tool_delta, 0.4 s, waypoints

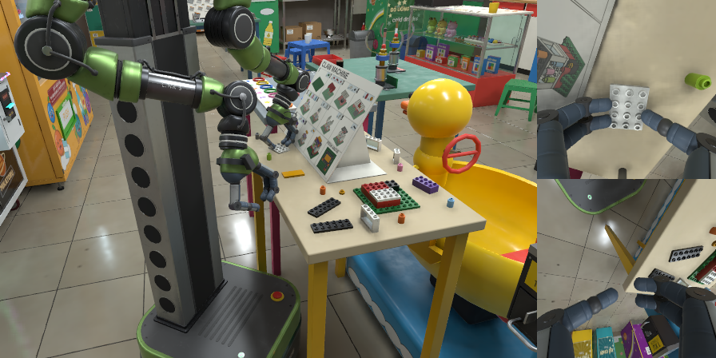R -27 458 752, 43 90 -4, 65 -27 71, 19, tips 0 -19 130, 12 17 131, -12 17 131. L 19 534 1258, 0 100 0, -82 0 -57, 34, tips 0 26 130, 12 -25 131, -12 -25 131. Base. Camera 542, -2 46 89, 100 3 0

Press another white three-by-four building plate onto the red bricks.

R500500500500500500499t500500500i500500500m500500500 L500500500500500500480t500492498i500506499m500505499 B500500500
